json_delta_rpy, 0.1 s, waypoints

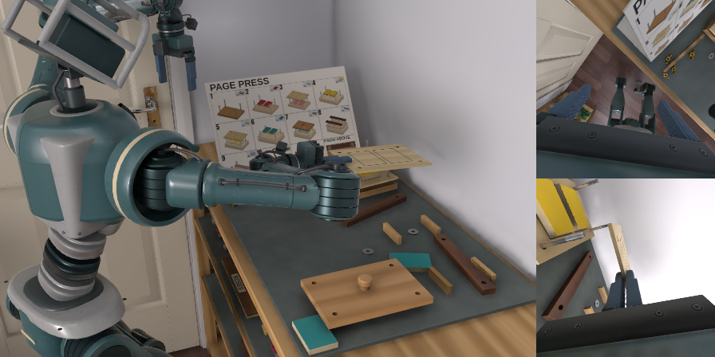R 525 -288 154, 90 -42 -10, 9 -5 100, 4. L 389 150 310, 0 0 -100, 0 -100 0, 110. Base. Camera -485 -1026 708, 64 63 -43, 69 -72 -4

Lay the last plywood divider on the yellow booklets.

{"right": {"position": {"x": 23.2, "y": 77.2, "z": 0.0}, "rotation": {"roll": -1.8, "pitch": -3.3, "yaw": 2.7}, "grip": 0.00}, "left": {"position": {"x": -0.1, "y": 0.0, "z": 0.3}}, "base": {"forward": 0.2, "left": 0.0, "turn_left": 0.0}}
